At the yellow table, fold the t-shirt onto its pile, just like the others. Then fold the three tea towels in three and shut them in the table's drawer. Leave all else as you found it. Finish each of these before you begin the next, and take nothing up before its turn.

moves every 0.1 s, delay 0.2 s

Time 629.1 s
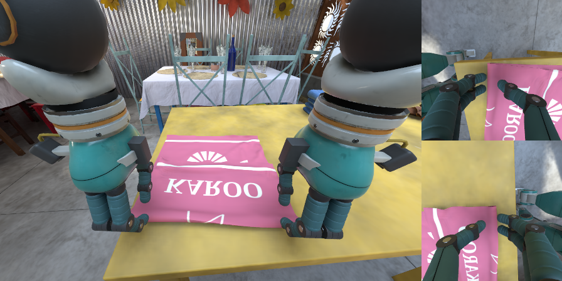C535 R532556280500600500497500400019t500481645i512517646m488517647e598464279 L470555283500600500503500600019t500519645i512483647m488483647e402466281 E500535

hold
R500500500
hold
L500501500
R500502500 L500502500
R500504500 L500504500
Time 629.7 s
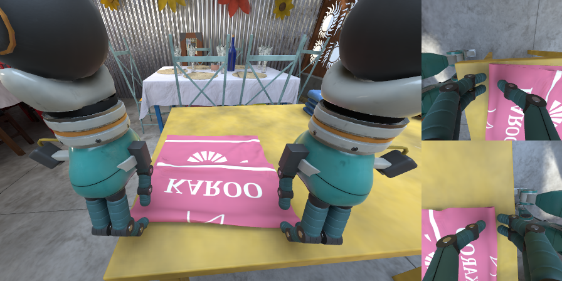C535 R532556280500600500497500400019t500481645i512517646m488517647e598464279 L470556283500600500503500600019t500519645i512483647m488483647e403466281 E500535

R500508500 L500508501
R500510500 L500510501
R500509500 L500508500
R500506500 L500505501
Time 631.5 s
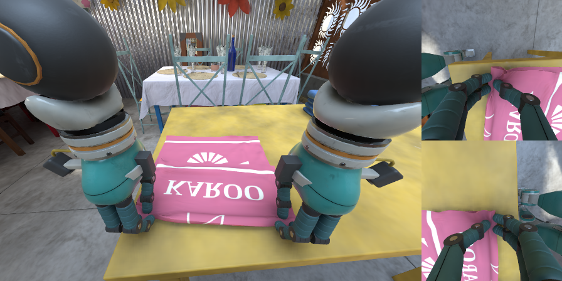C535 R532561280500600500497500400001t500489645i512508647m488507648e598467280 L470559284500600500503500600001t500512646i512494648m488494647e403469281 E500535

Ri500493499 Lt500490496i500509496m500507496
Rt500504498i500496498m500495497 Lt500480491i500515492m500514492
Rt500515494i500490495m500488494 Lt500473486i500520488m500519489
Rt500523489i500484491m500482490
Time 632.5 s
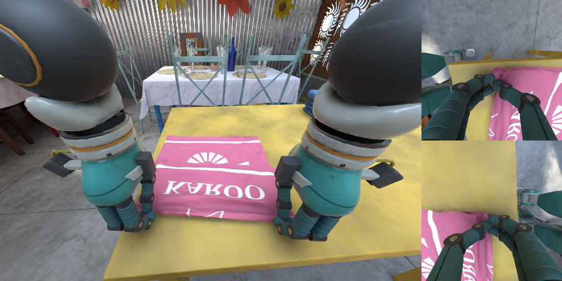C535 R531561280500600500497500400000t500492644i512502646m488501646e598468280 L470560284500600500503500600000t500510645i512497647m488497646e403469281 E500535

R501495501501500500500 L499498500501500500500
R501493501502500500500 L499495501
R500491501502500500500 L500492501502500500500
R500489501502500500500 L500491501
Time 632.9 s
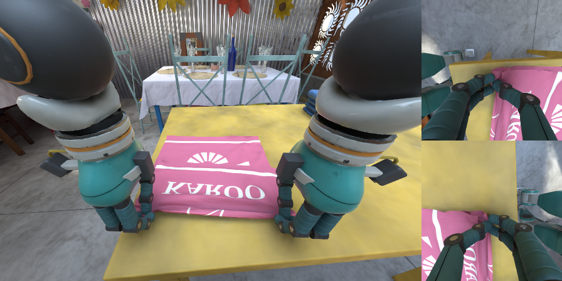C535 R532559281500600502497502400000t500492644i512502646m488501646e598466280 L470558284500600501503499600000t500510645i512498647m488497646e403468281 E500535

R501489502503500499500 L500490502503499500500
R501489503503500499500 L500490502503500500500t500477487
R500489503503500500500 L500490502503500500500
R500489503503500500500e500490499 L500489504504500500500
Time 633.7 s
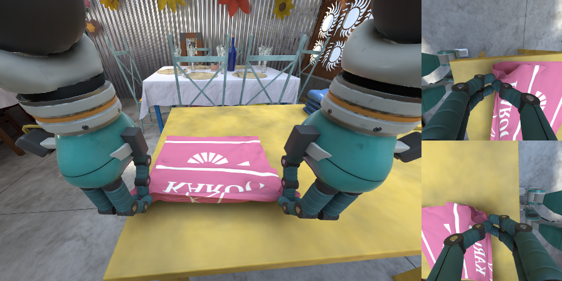C535 R532549284500599512497512401000t500492644i512502646m488501646e599459279 L470549287501599511503489599000t500510645i512498647m488497646e402462280 E500535

R500495502502500500500 L500495503501500500500
R500497502 L500497502501500500500
hold
R500500500 L500500500
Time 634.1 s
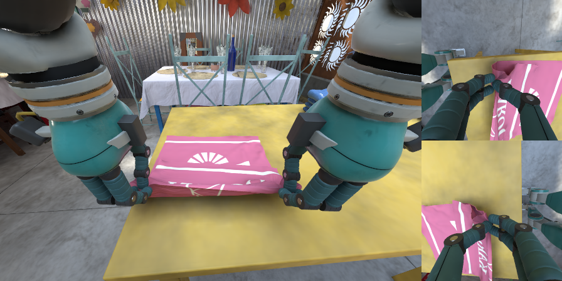C535 R531547285500599514497514401000t500492644i512502646m488501646e599458279 L470547288501599514503486599000t500510645i512498647m488497646e401460280 E500535

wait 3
R500498501 L500498501
R500496503 L500495503
R500493505 L500492505
R500490505 L500491506
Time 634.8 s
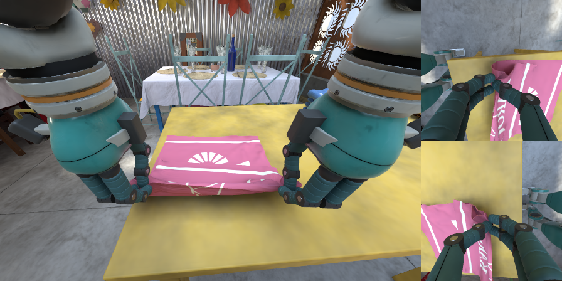C535 R531545286500599513497513401000t500492644i512502646m488501646e599457278 L471545288501599514503486599000t500510645i512498647m488497646e401460280 E500535

R500488507 L500489508
R500486510 L500487510
R501486511 L500486511
R501487512 L500486512
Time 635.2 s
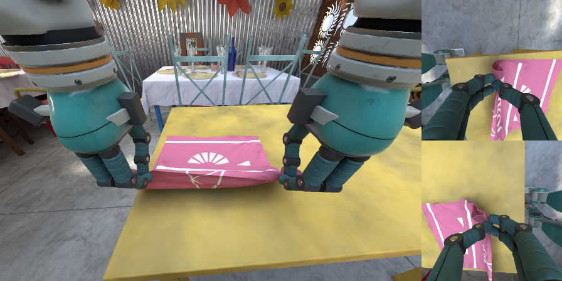C535 R531541289500599513497513401000t500492644i512502646m488501646e600454278 L471541292501599514503486599000t500510645i512498647m488497646e401456280 E500535

R500488512 L500487512
R500488513 L500489513
R500489514 L500490515499499500500
R501491515498500500500 L500491516498500500500
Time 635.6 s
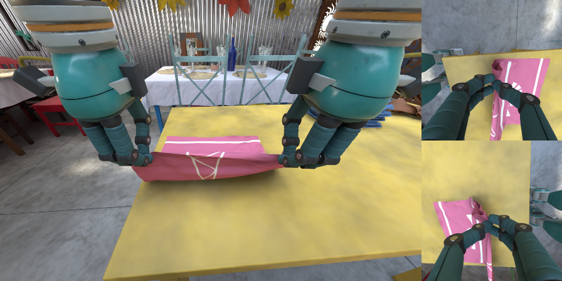C535 R531535294500599513497513401000t500492644i512502646m488501646e601451277 L471535297501599514503486599000t500510645i512498647m488497646e401453279 E500535

R501492516497500500500e497493500 L501492517497500500500e505494501
R501492517496500500500 L501492517496500500500
R500492516496500500500 L500492517496500500500
R500494516496500500500 L500494517496500501500
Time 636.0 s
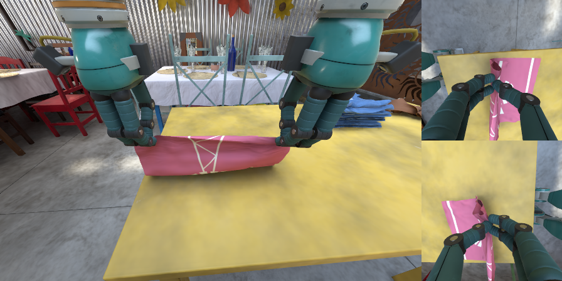C535 R532531302500600508497508400000t500492644i512502646m488501646e600448277 L471531305501600508503492600000t500510645i512498647m488497646e402451279 E500535

R500494517497500500500 L500495517497500501500
R501495517497500500500 L501495518497500500500
R501497517496500500500 L501497518496500500500
R501499517496500500500 L500499518496500500500
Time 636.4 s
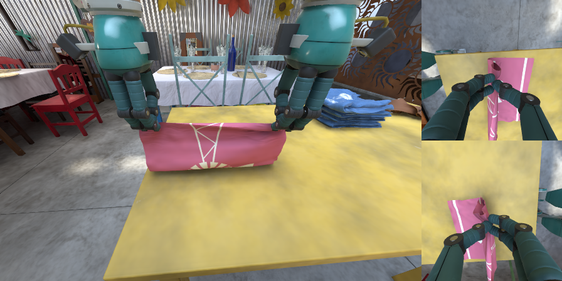C535 R532529308500600504497504400000t500492644i512502646m488501646e598449278 L471529312500600504503496600000t500510645i512498647m488497646e405451281 E500535

R500500518497500500500 L500500519497500500500
R500501518497500500500 L500501518497500500500
R501503518497500500500 L500504518497500500500
R501505517497500500500 L501506517497500500500
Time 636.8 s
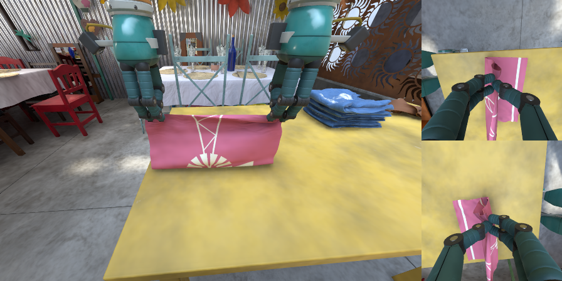C535 R532529316500600497497497400000t500492644i512502646m488501646e594451280 L471529320500600497503503600000t500509645i512498647m488497646e409454283 E500535

R500507517497500500500 L500506518497500500500
R500508517497500500500 L500507517497500500500e514505506
R500508516497500500500 L500508516497500501500
R501508515497500500500 L501508516498500501500
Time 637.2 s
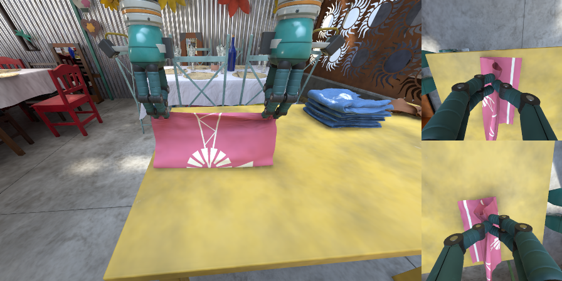C535 R532531323500600493497493400000t500492644i512502646m488501646e590454283 L471531327500600493503507600000t500509645i512498647m488497646e414457286 E500535

R501509515498500500500 L501509516498500500500
R500510515498500500500 L500509516498500500500
R500511515 L500511515498500500500
R501512514499500500500 L501512514
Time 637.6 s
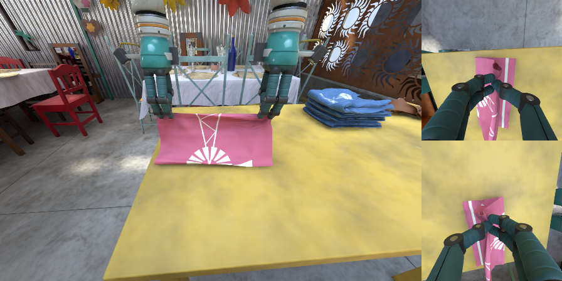C535 R532536330499599488498488401000t500492644i512502646m488501646e585459285 L471536335499599488503512599000t500509645i512498647m488497646e421461288 E500535

R501513512498500499500 L501513512499500500500
R501513512 L501513512499500500500
R500514512499500500500 L500514512498500500500
R501515511 L500514511
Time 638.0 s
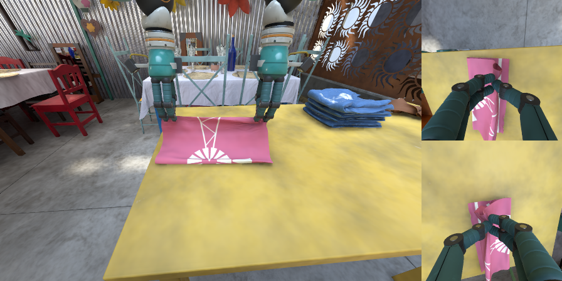C535 R533541335500599486497486401000t500492644i512502646m488501646e579464287 L472541340500599486503514599000t500509645i512498647m488497646e428467289 E500535

R501515510499500500500 L501515511
R501515510 L500515510500500500500
R500516509 L499515510
R500515509 L499515509
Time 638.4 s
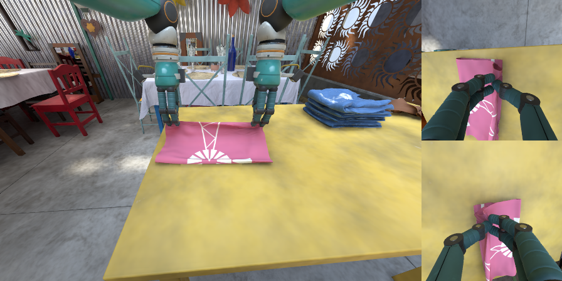C535 R533547339500599484498484401000t500492644i512502646m488501646e573469289 L472547344500599485503515599000t500509645i512498647m488497646e436473290 E500535

R501513508 L500513507
R501511505 L500511506
R501508504 L500508505
R501506503 L500506503
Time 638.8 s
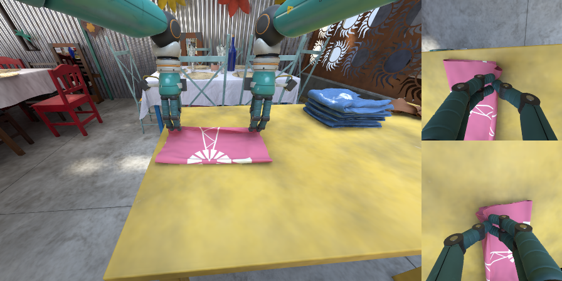C535 R533553342500599484498484401000t500492644i512502646m488501646e568474289 L472553347500599485503515599000t500509645i512498647m488497646e444478289 E500535

hold
R500501500 L499501500
hold
hold
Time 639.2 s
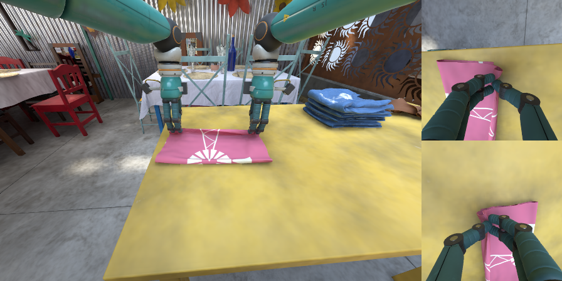C535 R533554343500599485498485401000t500492644i512502646m488501646e567475289 L472554348500599485503515599000t500509645i512498647m488497646e447480288 E500535

R500501501 L499501501
R500501502
R499501502501501500500 L499502501501500500500
R499502503502501500500 L498502501502500500500
